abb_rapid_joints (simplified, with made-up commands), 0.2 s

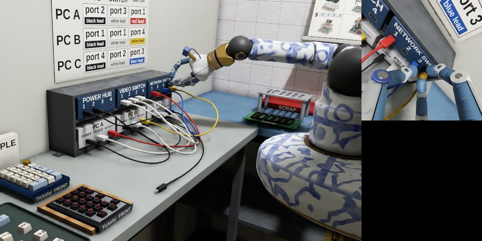R joints 86 91 92 121 -128 43 116, 622 -157 153, 85 8 -51, 26 -92 29, 18, tips 0 -17 146, 14 8 146, -15 8 146. Torso joints 513. Base. Camera -35 862 383, 50 -82 -29, -84 -54 6
MoveAbsJ [85.6,90.7,92.0,120.5,-127.6,43.3,116.2], v10, fine, tool0;
g_MoveTo 17.8;
Set_thumb [0.0,-17.2,146.0];
Set_index [14.5,8.4,146.0];
Set_middle [-14.6,8.2,145.9];
Set_torso [513.4];
Set_base [0.0,0.0,0.0];

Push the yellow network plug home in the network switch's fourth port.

MoveAbsJ [87.0,87.0,90.5,116.3,-114.7,37.9,106.7], v100, fine, tool0;
g_MoveTo 16.9;
Set_thumb [0.0,-18.2,147.0];
Set_index [15.5,9.4,147.0];
Set_middle [-15.6,9.2,146.9];
